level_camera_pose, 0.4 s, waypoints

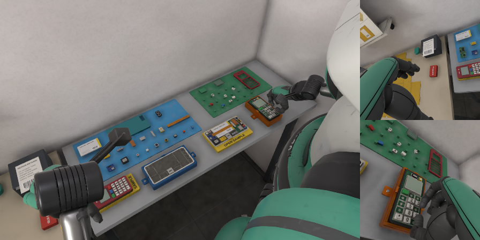R 352 761 712, 1 100 1, -37 -1 93, 5, tips 18 33 106, 18 61 107, 7 43 73, -10 40 66, -21 39 59. L -218 472 211, 0 100 0, 83 0 -56, 96, tips 15 12 123, 21 -106 124, 4 -106 125, -12 -107 122, -28 -104 102. Base. Camera 812, -3 75 66, 100 3 0
R588690428501600501463499593005t500500500i500500500m500500500r500500500l500500500 L445618303500600500583500444096t500500500i500500500m500500500r500500500l500500500 B500500500

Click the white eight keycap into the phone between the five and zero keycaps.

R588692428501600502455498589000t500502500i500498500m500500499r500500499l500500499
